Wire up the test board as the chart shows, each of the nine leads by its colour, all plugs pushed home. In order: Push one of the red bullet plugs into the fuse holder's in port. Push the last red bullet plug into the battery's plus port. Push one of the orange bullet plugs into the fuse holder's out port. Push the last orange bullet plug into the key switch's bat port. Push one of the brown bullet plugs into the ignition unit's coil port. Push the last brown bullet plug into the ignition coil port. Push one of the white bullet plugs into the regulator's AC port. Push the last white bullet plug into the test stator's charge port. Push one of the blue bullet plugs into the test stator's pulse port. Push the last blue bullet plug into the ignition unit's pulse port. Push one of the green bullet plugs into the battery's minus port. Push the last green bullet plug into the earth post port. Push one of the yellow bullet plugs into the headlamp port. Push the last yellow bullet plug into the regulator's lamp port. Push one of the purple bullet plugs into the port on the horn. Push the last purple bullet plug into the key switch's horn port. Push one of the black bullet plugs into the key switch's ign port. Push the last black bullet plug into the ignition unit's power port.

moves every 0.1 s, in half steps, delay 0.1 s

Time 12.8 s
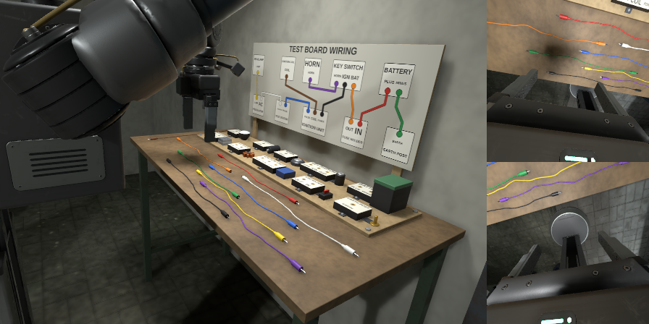C519 R478544416500600500550500414110e522458375 L463548534500600500551500414110e402465533

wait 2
L499496503
L494494506
L491490510501498497500
L486486513501496497500
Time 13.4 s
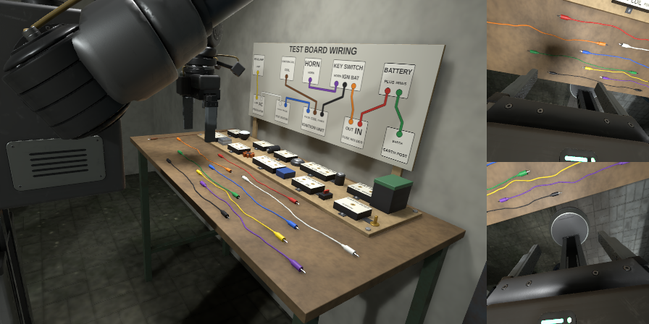C519 R478544416500600500550500414110e522458375 L462547535500600500551500414110e402465533

L481482517501496497500e473488496
L477480520501494496500e467484496
L476476523502494495500e461486496
L472474524502494493500e457488498
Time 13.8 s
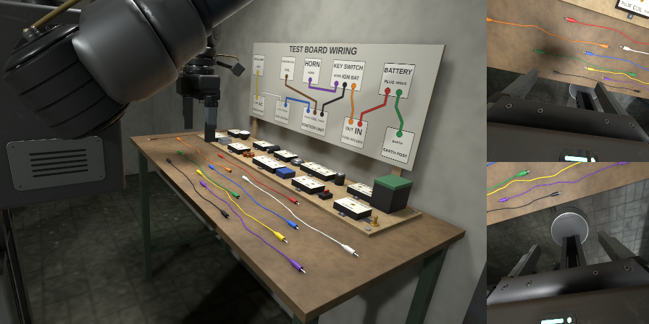C519 R478544416500600500550500414110e522458375 L458544538502600501553499415110e396463533

L467472526500494494500e451490498
L463472527499492492500e446490497
L458472527499492492500e441494495
L456472526499492492500e439496493
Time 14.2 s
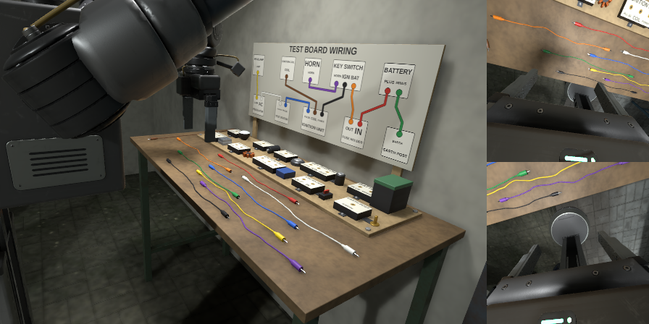C519 R478544416500600500550500414110e522458375 L451538544509600501558496419110e386461532

L452474527499492490500e434498493
L451478525498492488500e430502494
L449482524498494488500e430508492
L446486523496494489500e430514492
